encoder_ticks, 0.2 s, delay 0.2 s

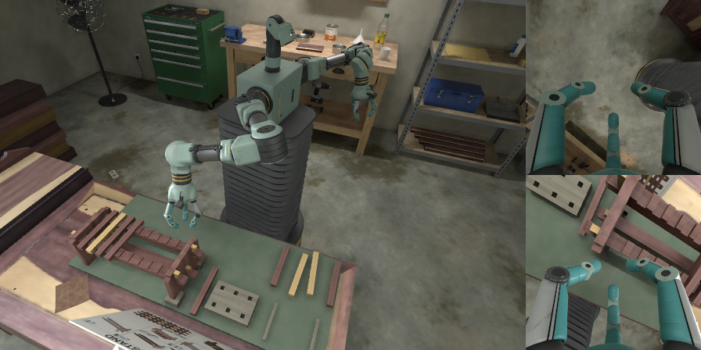R joints 110 40 87 123 -51 -92 30, 75 -652 199, 14 -29 -95, -98 -19 -9, 42, tips 0 -29 147, 25 14 146, -26 15 146. L joints 101 59 -81 138 -124 113 -56, 386 239 273, 25 -5 -97, -14 -99 2, 59, tips 0 37 146, 33 -19 147, -33 -19 147. Torso joints 334. Base. Camera 600 -1051 969, -37 64 -67, 85 52 3
3300,2505,3036,3450,1469,996,2391,42,0,-29,147,25,14,146,-26,15,146,3197,2724,1129,3615,643,3335,1406,59,0,37,146,33,-19,147,-33,-19,147,334,0,0,2048

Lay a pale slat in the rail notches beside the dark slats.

3277,2268,3115,3433,1352,1065,2653,43,0,-29,147,25,14,146,-26,15,146,3199,2725,1131,3616,645,3336,1406,60,0,38,146,33,-19,147,-33,-19,147,333,0,0,2048
